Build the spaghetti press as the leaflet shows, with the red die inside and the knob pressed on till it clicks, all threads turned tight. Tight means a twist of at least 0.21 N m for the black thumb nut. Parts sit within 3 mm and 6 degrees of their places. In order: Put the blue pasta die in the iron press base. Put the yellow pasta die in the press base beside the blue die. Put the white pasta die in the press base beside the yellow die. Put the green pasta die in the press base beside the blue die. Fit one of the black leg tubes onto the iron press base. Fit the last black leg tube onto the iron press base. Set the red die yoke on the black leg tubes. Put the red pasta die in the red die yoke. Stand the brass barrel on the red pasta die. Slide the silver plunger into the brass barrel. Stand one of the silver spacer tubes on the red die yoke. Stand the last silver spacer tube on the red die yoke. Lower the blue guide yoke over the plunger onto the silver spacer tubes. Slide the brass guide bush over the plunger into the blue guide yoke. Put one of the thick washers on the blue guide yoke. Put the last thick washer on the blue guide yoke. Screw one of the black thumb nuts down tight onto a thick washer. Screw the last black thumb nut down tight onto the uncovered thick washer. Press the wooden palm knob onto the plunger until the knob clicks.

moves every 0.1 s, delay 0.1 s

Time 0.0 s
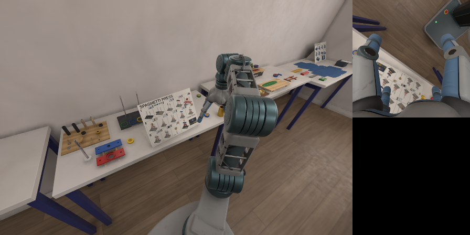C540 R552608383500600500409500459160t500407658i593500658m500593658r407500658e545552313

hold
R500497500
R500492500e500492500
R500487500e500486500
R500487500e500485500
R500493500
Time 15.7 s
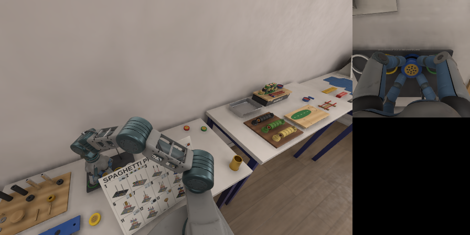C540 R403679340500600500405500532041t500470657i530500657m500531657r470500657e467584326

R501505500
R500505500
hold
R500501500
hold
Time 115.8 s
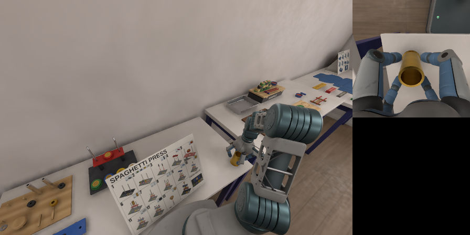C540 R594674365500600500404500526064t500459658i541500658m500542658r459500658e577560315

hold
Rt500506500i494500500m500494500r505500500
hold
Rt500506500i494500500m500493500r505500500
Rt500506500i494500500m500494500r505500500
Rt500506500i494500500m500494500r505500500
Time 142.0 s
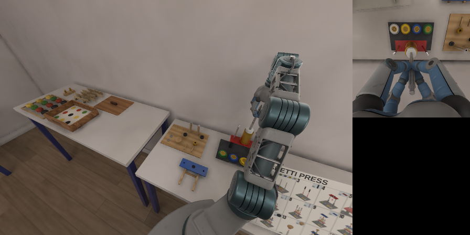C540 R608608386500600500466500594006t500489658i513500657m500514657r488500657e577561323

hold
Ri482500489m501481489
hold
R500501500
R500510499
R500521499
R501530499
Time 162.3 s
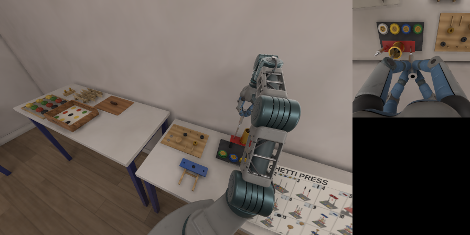C540 R595612392500600500466500594012t500487657i516500657m500518657r485500656e572560325

R499504500i483502491m501481490r515502492
R499505500i483502491m501481490r515502492
R500504500i483502491m501481490r515503492
R500504500t500509495i483503490m501481489r515503492
Ri483503490m501481489r515503492
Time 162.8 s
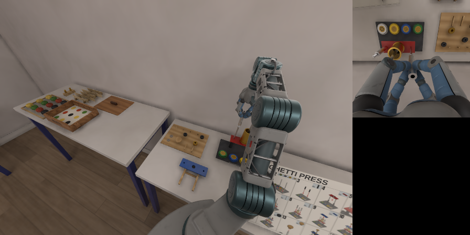C540 R595614392500600500466500594012t500486657i516500657m500518657r485500656e572560324

Ri483503490m501481489r515503492
Ri483503491m501481490r515503492
R500500500i483503491m501481490r515503492
Ri483503491m501481490r515503492
R500506499i483503491m501481490r515503492
R501516499i482503491m501481490r515503492
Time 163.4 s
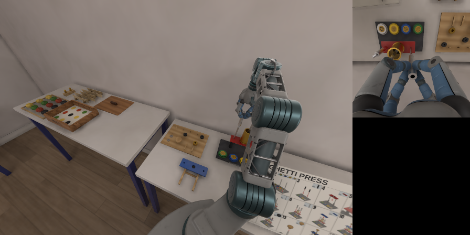C540 R595616392500600500466500594012t500486657i516500657m500518657r485500656e572560324

R501528499i482503491m501481490r515503492
R501539499t500509496i482503490m501481489r515503492
R501544498i482503490m501481489r515503492
R501543499i482503490m501481490r515503492
R500538499i482503490m501481489r515503492
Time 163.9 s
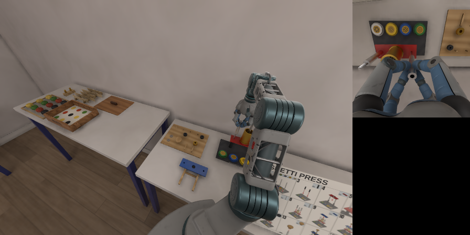C540 R595635392500600500466500594012t500486657i516500657m500517657r485500657e573561324

R500530500i482503490m501481489r515503492e505506502
R500519500t500505497i491501495m501490495r508501496
R500509499t500500499i501500500m500500501r501500500
Rt500498500i502500500m500502500r498500500
Rt500496500i504500500m500504500r496500500
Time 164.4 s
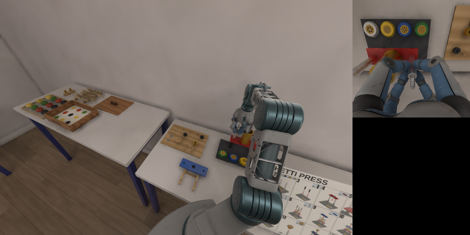C540 R595644391500600500466500594016t500485657i518500657m500519658r484500657e575563324

Rt500492500i506500500m500506499r493500500
Rm500507499r493500500
Ri503500500m500502500r496500500
R500498500
R500487500
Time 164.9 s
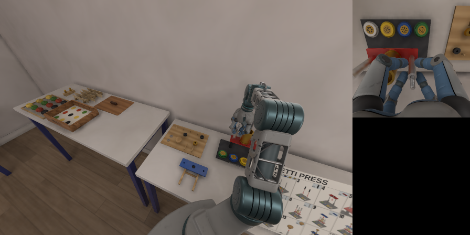C540 R595644391500600500466500594029t500477657i524500657m500525657r477500657e574563324

R500474500t500493500i507500500m500506500r492500500
R500462500t500481500i519500500m500518500r480500500
R497457500t500471500i529500500m500529500r470500500
R485459497t500476500i525500500m500525500r475500500
R471467493r485500500
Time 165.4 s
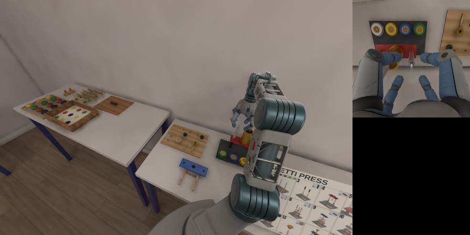C540 R593626391500600500466500594081t500449657i549500658m500549658r451500657e571559321

R458483490
R452499488
R451510486
R453517484
R456523482e493496484
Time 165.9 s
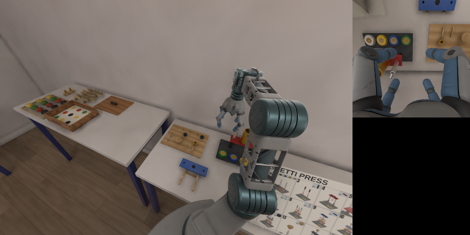C540 R569625384501600500466500594091t500445657i555500657m500555657r445500657e563554312

R460528481e496498486
R464532480
R466534479
R468536478
R471537477
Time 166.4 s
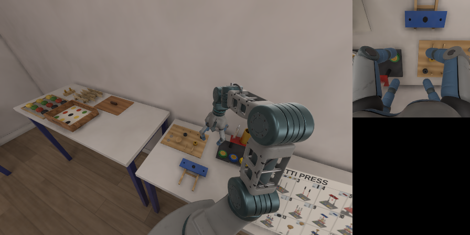C540 R550643374501600500466500594092t500445657i555500657m500555657r445500657e560553306

R472537477
R472538477
R473538476
R474538476
R477536479
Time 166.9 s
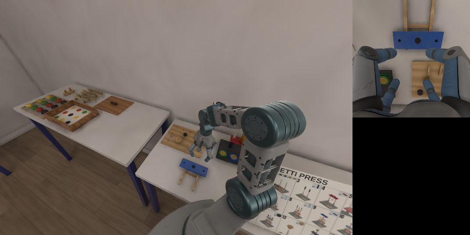C540 R535663361501600500466500594092t500445657i555500657m500555657r445500657e556553308

R480533482
R486528487
R491522491
R496512495
hold
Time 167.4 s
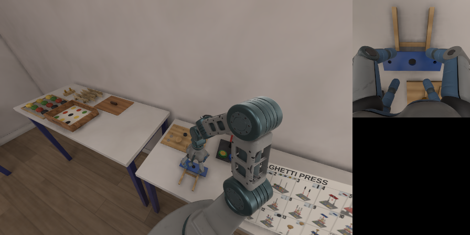C540 R528676355500600500466500594092t500445657i555500657m500555657r445500657e550555315

hold
hold
hold
R499506501500501500500
R498512501t500505500i495500500m500495500r505500500
R498513501
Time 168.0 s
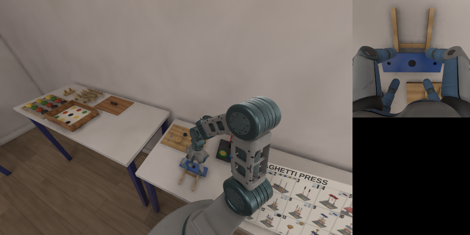C540 R528678355500600500467500594091t500445657i555500657m500555657r445500657e548556317

R500510501t500505500i495500500m500495500r505500500
R500506500t500505500i495500500m500495500r505500500
R500502500t500505500i495500500m500495500r505500500
Rt500505500i495500500m500495500r505500500
Rt500505500i495500500m500495500r505500500
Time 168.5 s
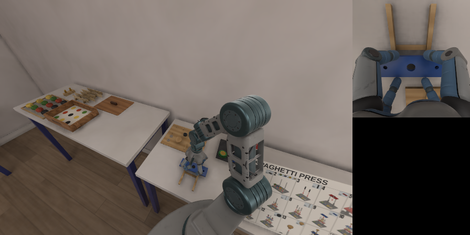C540 R528682355500600500467500594076t500453657i548500657m500548657r453500658e547557319

Rt500505500i495500500m500495500r505500500
Rt500501500i495500500m500495500r505500500
Rt500499500i495500500m500495500r501500500
Rt500504499i493500499m500494499r507500499
Rt500513497i481500495m500482495r519500495
Rt500520494i470500489m500471489r530500489
Rt500522492i467500487m500468487r533500487
Rt500522493
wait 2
R502491502
R506480504
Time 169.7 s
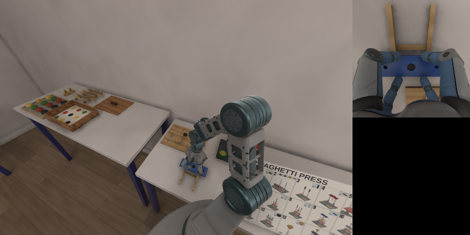C540 R528681355500600500467500594069t500456657i544500658m500544658r456500658e548557318

R512469507
R518462510
R524458515
R528456516
R529456517
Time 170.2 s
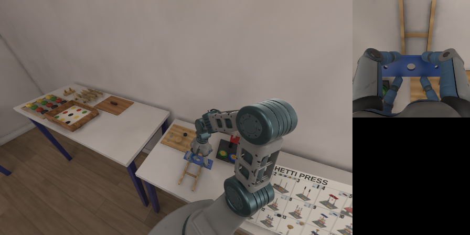C540 R537663361500600500467500594069t500456657i544500658m500544658r456500658e557553306

R530456517
R531457516
R532457515
R533457514e509501495
R534458512
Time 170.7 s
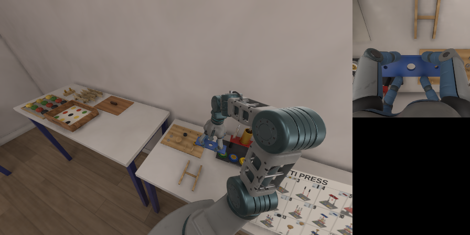C540 R553640369500600500467500594069t500456657i544500658m500544658r456500658e562552300

R535458510
R535459511
R536460511
R538461511
R540464512
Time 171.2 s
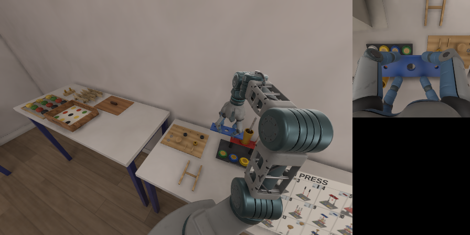C540 R572617374500600500467500594069t500456657i544500658m500544658r456500658e565553303

R542467513
R545473514e508506528
R547479516
R546487517
R544495515
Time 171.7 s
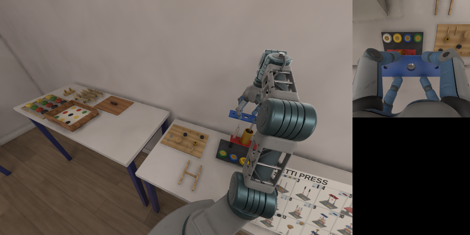C540 R596603381499600500467500594069t500456657i544500658m500544658r456500658e572557318

R533504511
R521509508
R509507504
R502503502
R500500500
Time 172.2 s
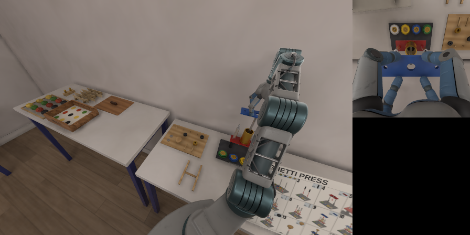C540 R608605385500600500467500594069t500456657i544500658m500544658r456500658e576561324

hold
hold
hold
R499505500
R499512500
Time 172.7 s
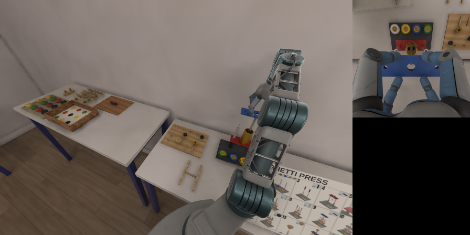C540 R609605386500600500467500594069t500456657i544500658m500544658r456500658e577561324

R499519500
R500525500
R500530500
R500531499
R500526499
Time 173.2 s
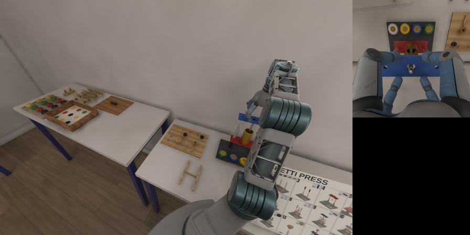C540 R609618386500600500467500594069t500456657i544500658m500544658r456500658e577560321

R499519500
R500510500
hold
hold
R499499500
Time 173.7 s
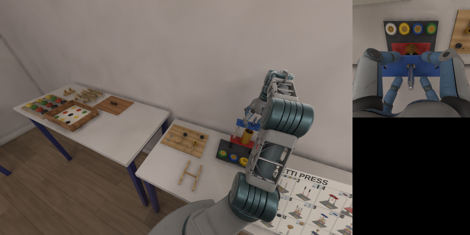C540 R609625386500600500467500594069t500456657i544500658m500544658r456500658e577560321

hold
R500500500
R500501500
R500503499
R500503499
R500503500
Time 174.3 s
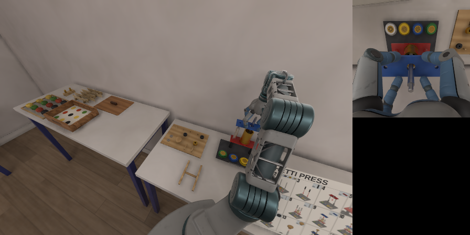C540 R609626385500600500467500594069t500456657i544500658m500544658r456500658e577560320

R500503500
R499504500
R500503500
R500502500
R500501500
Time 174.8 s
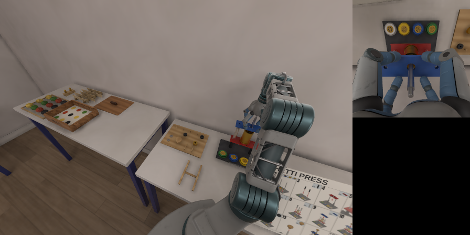C540 R609628386500600500467500594069t500456657i544500658m500544658r456500658e577560321

hold
hold
hold
R500501500
R500504500
R500505500
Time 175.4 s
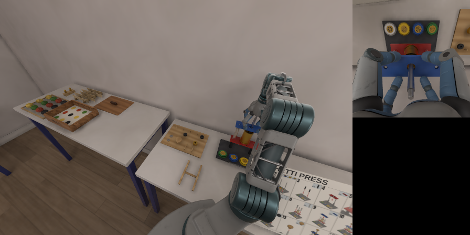C540 R609629386500600500467500594069t500456657i544500658m500544658r456500658e577560321

R500504500
R500504499
R499505499
R500505500
R500504500
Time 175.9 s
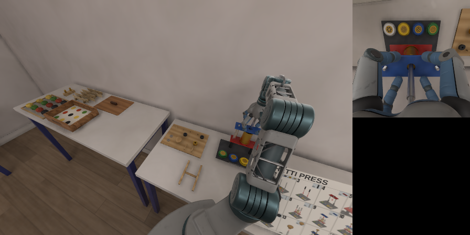C540 R608632386500600500467500594069t500456657i544500658m500544658r456500658e577560321

R500504500
R500505500i468500488m500468488r532500488
Rt500515495i477500492m500477492r523500492
R500501500t500501499i495500498m500495498r505500498
Rt500492501i508500500m500508500r492500500
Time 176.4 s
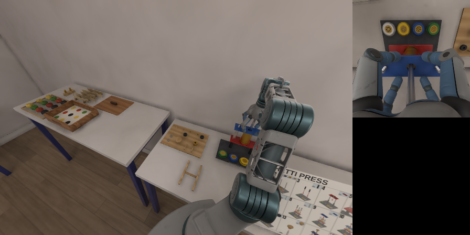C540 R609634386500600500467500594069t500455657i544500658m500544658r456500658e577561321

Rt500490501i510500500m500510500r490500500
Ri511500500m500511500r489500500
Rt500497500i505500500m500505500r495500500
Ri501500500
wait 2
R498488500t500512500i488500500m500488500r512500500
